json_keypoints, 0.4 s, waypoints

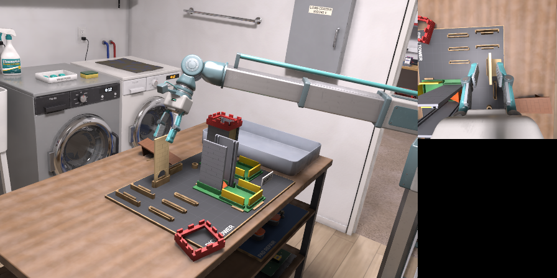R 604 -775 173, 53 2 -85, 1 -100 -2, 36. Base. Camera 1447 -46 609, -77 -52 -36, -59 80 10
{"arm": {"points": [540.7, -777.2, 275.3, 603.6, -746.7, 173.8, 604.3, -802.7, 172.8]}, "base": [0.0, 0.0, 0.000]}

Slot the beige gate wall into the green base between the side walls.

{"arm": {"points": [545.1, -778.3, 268.8, 607.6, -765.3, 166.8, 607.8, -785.2, 166.3]}, "base": [-0.1, 0.0, 0.000]}
